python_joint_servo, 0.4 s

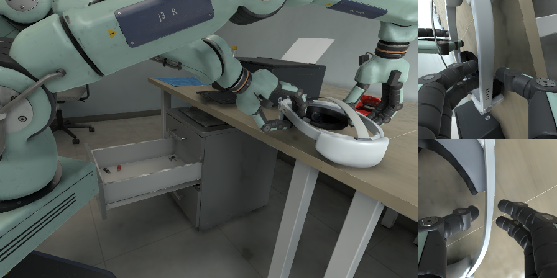R joints 48 44 -22 35 -8 89 -15, 497 -869 504, 27 -7 -96, 24 -96 14, 29, tips 0 -26 176, 15 26 178, -15 26 178. L joints -62 87 20 42 104 -28 -118, 443 -668 501, 46 -74 -48, -13 48 -87, 28, tips 0 26 177, 15 -24 178, -15 -25 179. Torso joints 295. Camera -209 -575 673, 91 18 -38, 22 -97 7
right.servo_j([0.842, 0.760, -0.385, 0.606, -0.147, 1.556, -0.263])
right.gripper.move(0.029)
right.move_thumb(0.000, -0.026, 0.176)
right.move_index(0.015, 0.026, 0.178)
right.move_middle(-0.015, 0.026, 0.178)
left.servo_j([-1.085, 1.513, 0.345, 0.734, 1.815, -0.484, -2.062])
left.gripper.move(0.028)
left.move_thumb(0.000, 0.026, 0.177)
left.move_index(0.015, -0.024, 0.178)
left.move_middle(-0.015, -0.025, 0.179)
torso.move(0.295)

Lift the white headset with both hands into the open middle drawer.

right.servo_j([0.841, 0.759, -0.385, 0.607, -0.147, 1.556, -0.263])
right.gripper.move(0.017)
right.move_thumb(0.000, -0.018, 0.176)
right.move_index(0.015, 0.020, 0.178)
right.move_middle(-0.015, 0.020, 0.178)
left.servo_j([-1.084, 1.514, 0.350, 0.731, 1.821, -0.489, -2.069])
left.gripper.move(0.016)
left.move_thumb(0.000, 0.017, 0.177)
left.move_index(0.015, -0.016, 0.178)
left.move_middle(-0.015, -0.024, 0.178)
